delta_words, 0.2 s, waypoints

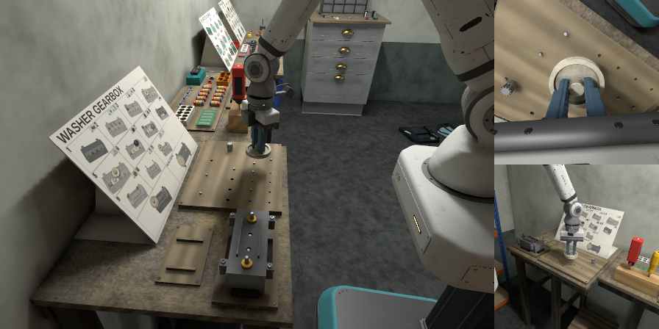R 36 440 728, 0 100 1, 53 1 -85, 19. Base. Camera 517, 1 57 82, 100 -1 0

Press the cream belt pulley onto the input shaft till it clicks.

R left 5 up 7 near 56 cw 6 close 10 B500500500
